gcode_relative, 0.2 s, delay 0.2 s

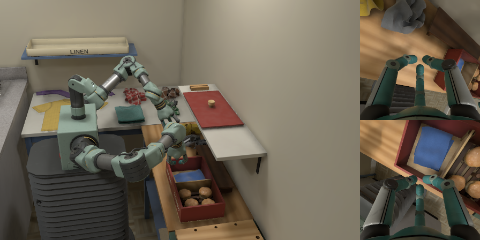R 464 -207 175, 17 39 -91, -10 -91 -41, 14, tips 0 -15 146, 13 8 147, -13 7 147. L 520 116 155, 47 -14 -87, 73 -49 47, 14, tips 0 15 147, 13 -8 147, -13 -7 147. Base. Camera 127 -1540 1156, 22 85 -49, 97 -22 4

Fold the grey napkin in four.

T1 G91 G1 X0.0 Y0.0 Z0.0 A0.0 B0.0 C0.0 S13.7
T2 G91 G1 X10.8 Y24.4 Z-7.3 A3.2 B-1.8 C-4.4 S13.8
